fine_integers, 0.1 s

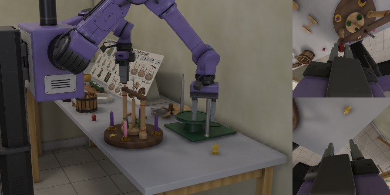R 499 -360 172, 0 0 -100, 79 -62 0, 52. L 365 47 238, 0 0 -100, -63 -78 -1, 22. Base. Camera -245 -1464 591, 41 87 -26, 90 -43 0
49882,-36028,17155,28262,13718,34,5162,36467,4675,23817,-29589,10391,-30,2192,0,0,0

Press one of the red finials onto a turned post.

49906,-36008,17161,28258,13717,33,5162,36482,4670,22705,-29599,10392,-28,6,0,-2,4
